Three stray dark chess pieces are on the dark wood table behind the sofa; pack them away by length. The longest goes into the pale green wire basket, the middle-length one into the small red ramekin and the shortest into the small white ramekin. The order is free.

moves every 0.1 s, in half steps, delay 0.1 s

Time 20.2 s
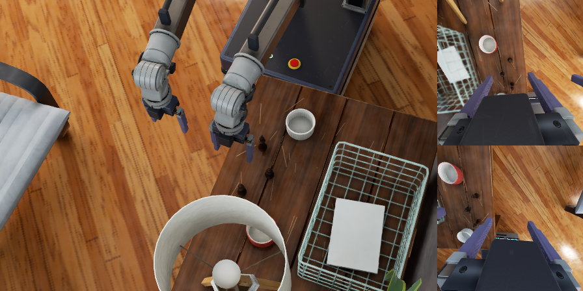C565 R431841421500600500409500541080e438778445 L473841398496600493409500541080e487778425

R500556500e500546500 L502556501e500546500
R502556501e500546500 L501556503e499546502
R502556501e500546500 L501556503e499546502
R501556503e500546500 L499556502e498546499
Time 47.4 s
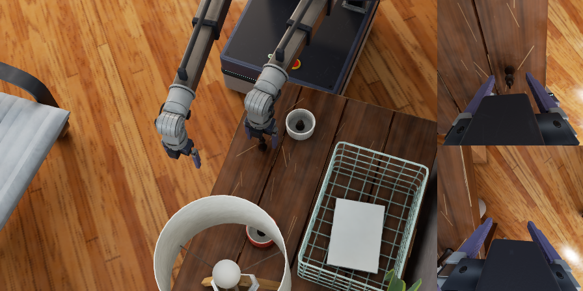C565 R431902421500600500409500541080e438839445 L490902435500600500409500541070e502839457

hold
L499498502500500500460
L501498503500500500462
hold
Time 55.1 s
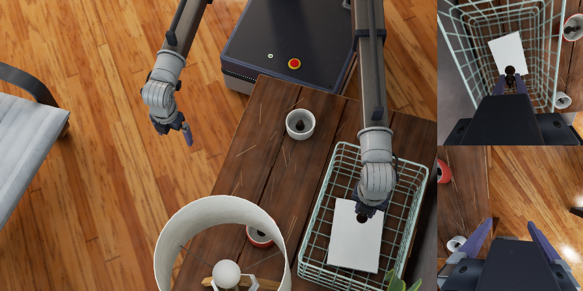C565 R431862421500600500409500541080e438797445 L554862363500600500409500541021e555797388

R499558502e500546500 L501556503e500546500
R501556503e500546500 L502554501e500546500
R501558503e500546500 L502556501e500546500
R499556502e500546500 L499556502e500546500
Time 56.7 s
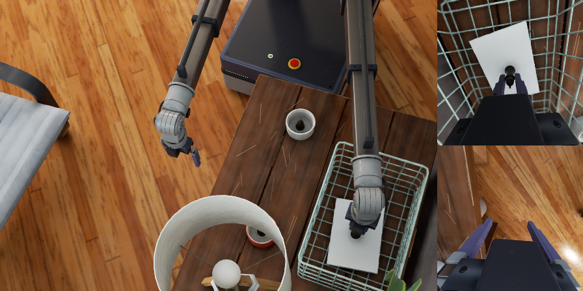C565 R431899421500600500409500541080e438836445 L554899363500600500409500541021e555836388

L500498500500500500540
L500498500500500500540
L500498500500500500540
L500498500500500500540
L499496502500500500540
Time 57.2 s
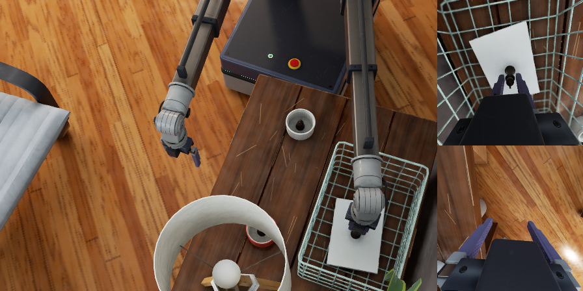C565 R431899421500600500409500541080e438836445 L554899363500600500409500541030e555836388

L499496502500500500540
L499496502500500500537
hold
hold
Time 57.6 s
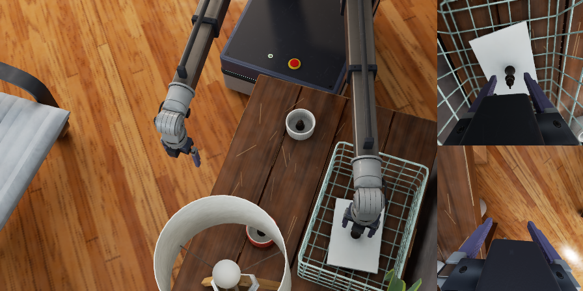C565 R431899421500600500409500541080e438836445 L554899363500600500409500541066e555836388

hold
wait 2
R499496502
R499488502e499492502 L500488500e501492503
R499476502e500478500 L500474500e501478503
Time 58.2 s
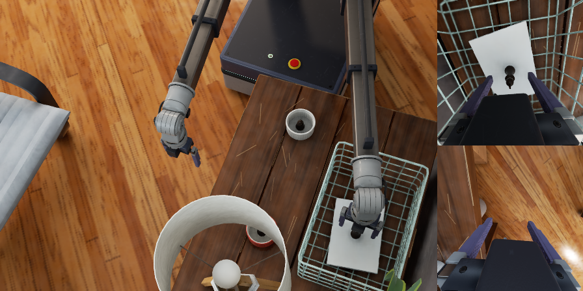C565 R431899421500600500409500541080e438836445 L554899363500600501409500541080e555836388

R501460503e500464500 L501460503e501464503
R501450503e500456500 L501448503e501456503
R500440500e500454500 L499440502e499454502
R500438500e500454500 L500436500e499454502
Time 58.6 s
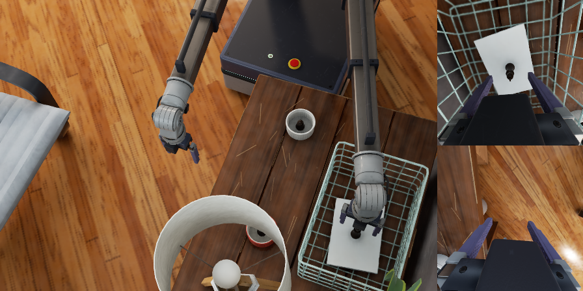C565 R431891421500600500409500541080e438830445 L554891363500600500409500541080e555830388

R500436500e500454500 L499436502e499454502
R499440502e500454500 L499438502e501454503
R499438502e500454500 L499436502e501454503
R499436502e500454500 L500436500e499454502
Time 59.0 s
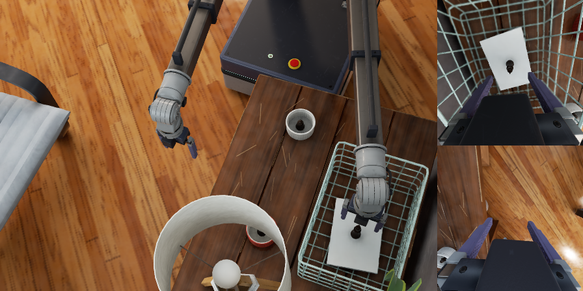C565 R431881421500600500409500541080e438819445 L554881363500600501409500541080e555819388

R499438502e500454500 L502438501e501454503
R501438503e500454500 L501436503e501454503
R501438503e500454500 L499438502e501454503
R500438500e500454500 L499438502e499454502
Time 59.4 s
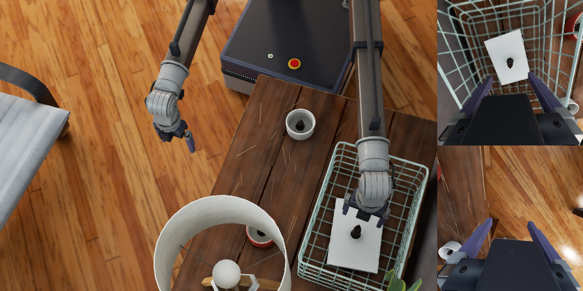C565 R431871421500600500409500541080e438809445 L555871363500600501409500541080e555809388

R500442500e500454500 L499440502e499454502
R499450502e500454500 L499448502e499454502
R501464503e500466500 L500462500e499466502
R499482502
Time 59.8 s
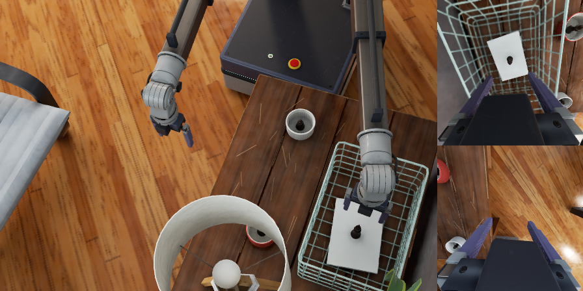C565 R431862421500600500409500541080e438800445 L554862363500600501409500541080e555800388

hold
hold
hold
hold
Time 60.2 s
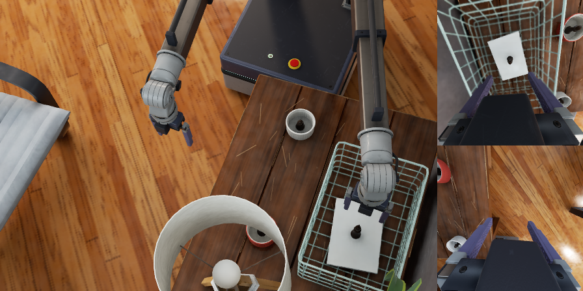C565 R431861421500600500409500541080e438798445 L554861363500600501409500541080e555798387

hold
hold
hold
hold
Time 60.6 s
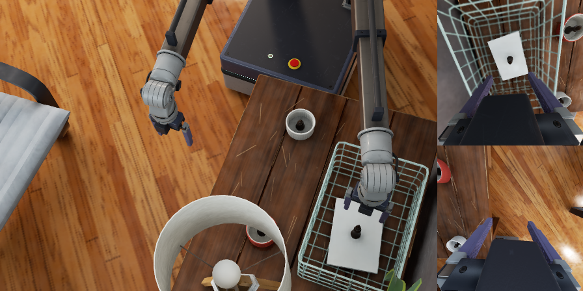C565 R431861421500600500409500541080e438798445 L554861363500600501409500541080e555798388

hold
hold
hold
hold
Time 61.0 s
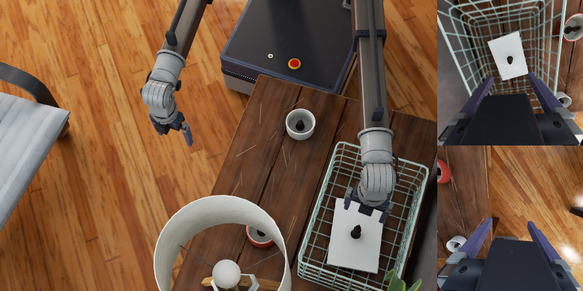C565 R431861421500600500409500541080e438798445 L554861363500600501409500541080e555798387

done
